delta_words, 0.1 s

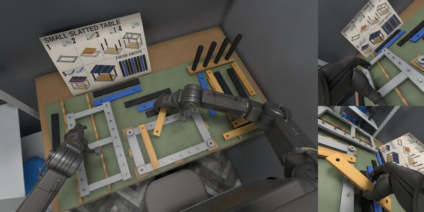R 30 760 295, 0 100 -1, -96 0 27, 24, tips 13 19 105, 21 56 106, 6 56 105, -9 36 47, -18 35 43. L -262 687 146, 0 100 0, 35 0 -94, 81, tips 13 11 103, 20 -89 104, 6 -89 105, -8 -34 55, -18 -33 50. Base. Camera 847, 2 92 38, 100 -2 0

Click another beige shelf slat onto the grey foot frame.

R left 16 near 71 tipnear 1 ccw 21 close 15t503524493i498487496m499489496r500500500l500500500 L right 0t500500500i500500500m500500500r500500501l500500501 B500500500
